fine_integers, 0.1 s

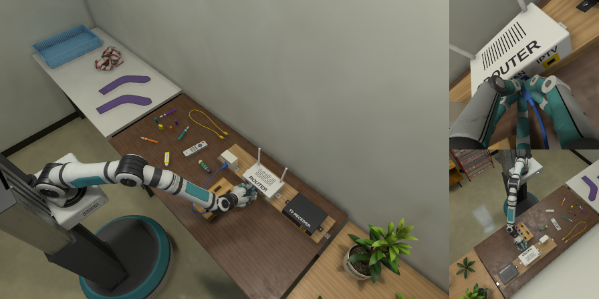R 706 -487 821, 83 -2 -55, -55 4 -83, 16, tips 0 -14 147, 14 -4 146, 12 12 147, -12 12 147, -13 -5 147. Base. Camera 196 -902 2049, 39 46 -80, 72 -69 -5
70618,-48650,82078,-15840,16692,-8714,1573,0,-1408,14661,1390,-404,14627,1189,1198,14737,-1164,1187,14714,-1342,-468,14654,0,0,0

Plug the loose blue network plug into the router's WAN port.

70949,-48660,82399,-15510,16332,-9073,2267,0,-1367,14607,1401,-399,14626,-2559,405,12491,2585,392,12516,-1352,-462,14652,12,1,3
